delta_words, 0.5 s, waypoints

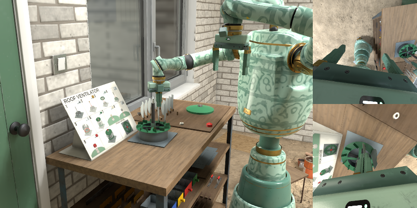R 12 457 1561, 0 100 1, 98 0 21, 1. L 259 188 1080, 0 100 0, -69 0 72, 110. Base. Camera 621, 0 28 96, 100 0 0

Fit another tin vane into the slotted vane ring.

R up 21 away 1 tipaway 0 open 21 L right 0 B500500500
